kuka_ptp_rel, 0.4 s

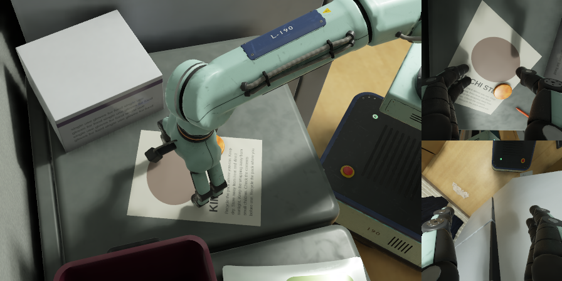R joints 103 -25 96 87 -29 107 -129, 489 -225 1154, 0 0 -100, 0 100 0, 152, tips 0 -92 177, 15 90 178, -15 90 178. L joints 40 26 -15 65 -22 87 74, 453 739 952, 12 -7 -99, 90 -42 14, 98, tips 0 63 177, 15 -58 179, -15 -58 179. Torso joints 404. Camera 213 1144 1810, 23 -48 -85, -86 -50 5

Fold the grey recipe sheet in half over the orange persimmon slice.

R: PTP_REL {A1 -0.17, A2 0.09, A3 -0.12, A4 0.08, A5 -0.05, A6 -0.03, A7 0.05}
L: PTP_REL {A1 -9.05, A2 -7.96, A3 -4.39, A4 15.61, A5 -3.68, A6 -8.89, A7 23.41}
L: GRIP(120.7)
L: SET_thumb({thumb_x 0.0, thumb_y 6.5, thumb_z -0.4})
L: SET_index({index_x 0.0, index_y -7.3, index_z -0.2})
L: SET_middle({middle_x 0.0, middle_y -6.3, middle_z -0.2})
